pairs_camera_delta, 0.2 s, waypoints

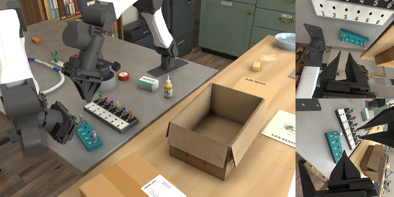R -221 55 853, 53 20 82, 53 -84 -14, 0. L -188 -2 901, -35 92 19, 67 39 -64, 23. Camera 599, -3 -84 -55

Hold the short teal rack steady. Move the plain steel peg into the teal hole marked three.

R: position x=+0 y=+3 z=+6 rotation rx=+0.5 ry=+0.4 rz=-0.3 | L: position x=-10 y=+11 z=+0 rotation rx=-0.4 ry=+1.3 rz=+1.0
